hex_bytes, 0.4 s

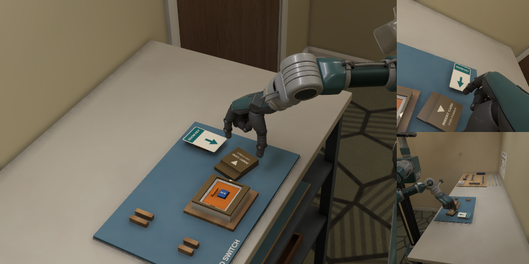R 49 854 991, -12 99 -11, -70 0 72, 50, tips 15 2 125, 15 91 126, 6 44 74, -10 40 66, -22 39 59. Camera 920, -4 64 77, 100 6 0

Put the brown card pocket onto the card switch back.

8628028E280280281C7A2800800800800800800800800800800800800800800800
